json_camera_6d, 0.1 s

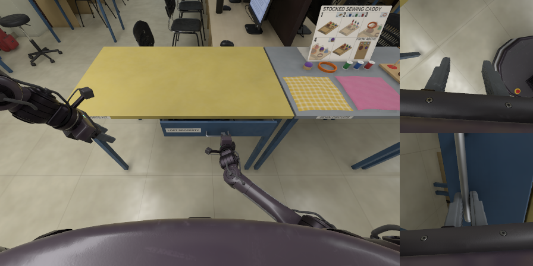R 125 15 846, 0 -52 86, 0 -86 -52, 10. L -323 6 544, 23 33 92, 72 57 -39, 47. Base. Head 0 55. Camera 740, 0 -57 -82
{"right": {"position": [0.125, 0.015, 0.846], "rotation": [-1.000, 0.001, 0.006, -0.004, -0.855, -0.518], "gripper": 0.010}, "left": {"position": [-0.323, 0.006, 0.544], "rotation": [0.652, -0.751, 0.104, 0.721, 0.573, -0.390], "gripper": 0.047}, "base": [0.000, 0.000, 0.000], "head": [-0.001, 0.961]}

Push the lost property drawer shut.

{"right": {"position": [0.124, 0.002, 0.855], "rotation": [-1.000, 0.003, 0.004, -0.004, -0.855, -0.519], "gripper": 0.000}, "left": {"position": [-0.323, 0.006, 0.545], "rotation": [0.652, -0.751, 0.104, 0.721, 0.572, -0.390], "gripper": 0.047}, "base": [0.000, 0.000, 0.000], "head": [-0.001, 0.961]}
